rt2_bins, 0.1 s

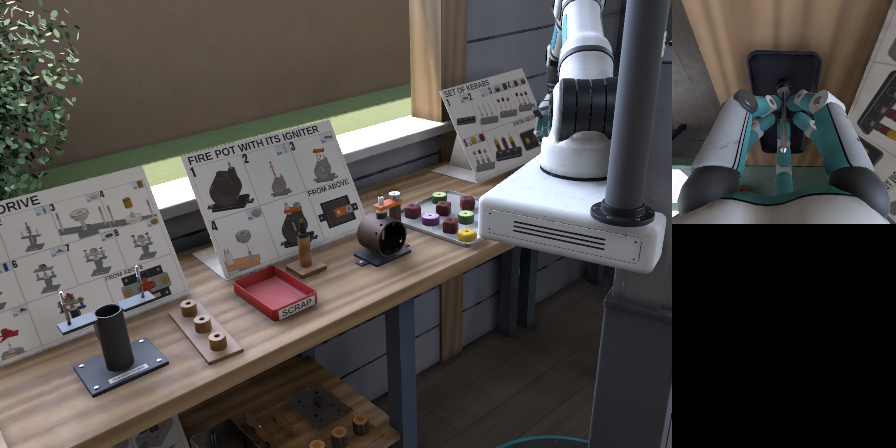R 323 -621 117, 0 0 -100, 38 -92 0, 24, tips 0 -20 147, 18 -6 146, 12 16 146, -12 16 147, -19 -6 146. Base. Camera -269 1125 665, 58 -71 -40, -79 -61 -7

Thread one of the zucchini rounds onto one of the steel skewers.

0 128 128 142 128 128 128 199 128 125 128 131 127 128 130 130 128 126 130 128 125 127 128 128 128 128
